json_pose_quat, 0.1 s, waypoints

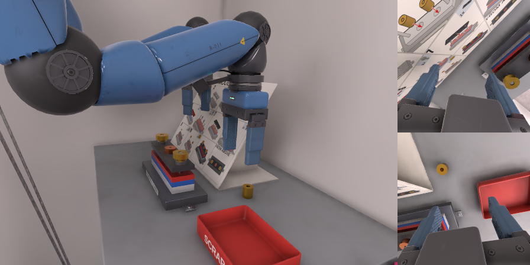R 499 -98 997, 0 0 -100, -4 -100 0, 81. L 525 190 1035, 2 0 -100, -86 -50 -2, 80. Base. Camera 225 -501 1159, 39 88 -26, 92 -40 3
{"right": {"position": [0.499, -0.098, 0.997], "rotation": [0.002, 1.000, -0.022, 0.001], "gripper": 0.081}, "left": {"position": [0.525, 0.190, 1.035], "rotation": [0.005, -0.867, 0.498, -0.007], "gripper": 0.080}, "base": [0.000, 0.000, 0.000]}

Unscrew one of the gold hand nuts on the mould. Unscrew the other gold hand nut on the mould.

{"right": {"position": [0.489, -0.081, 0.994], "rotation": [0.000, 1.000, 0.000, 0.000], "gripper": 0.077}, "left": {"position": [0.510, 0.169, 1.022], "rotation": [0.002, -0.762, 0.648, -0.004], "gripper": 0.077}}
